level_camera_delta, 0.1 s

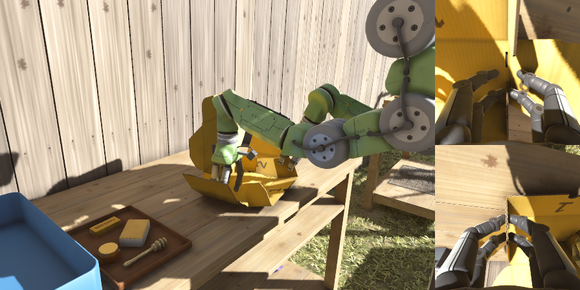R 234 417 1038, -34 92 21, -53 0 -85, 0, tips 18 -7 146, 18 6 146, -18 6 146, -18 -6 146. L 28 439 896, 0 100 0, -53 0 -85, 29, tips 19 23 147, 18 -23 146, -18 -7 143, -18 7 143. Base. Camera 480, 0 32 95, 100 0 0

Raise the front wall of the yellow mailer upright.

R487496507487500479501t500524485i500465475m500464475r500535476 L500502500500500499499t500500500i500500500m500511495r500489495 B500500500
